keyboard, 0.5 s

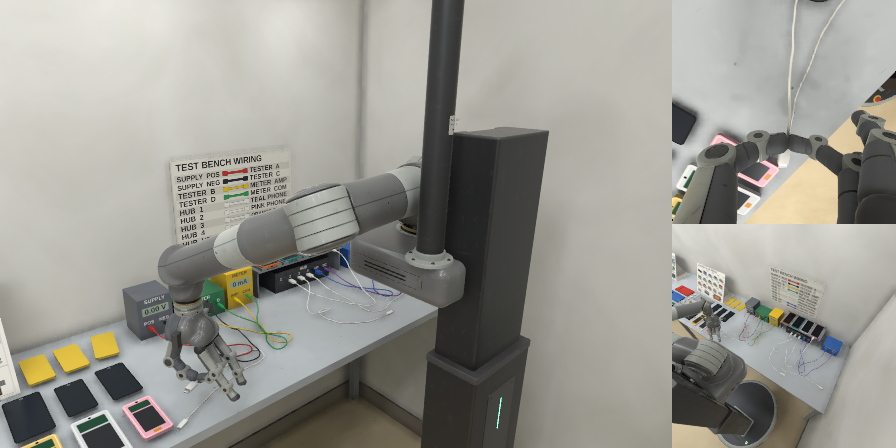R -311 661 924, 2 100 0, 97 -2 -24, 0, tips 0 -6 158, 30 96 175, 0 13 159, -30 107 171. Base. Camera 721, 0 30 96, 100 -1 0

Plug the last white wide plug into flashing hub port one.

> d2 r99 s15 e5 thumb 0 3 -2 index 0 -1 1 middle 0 -2 -2
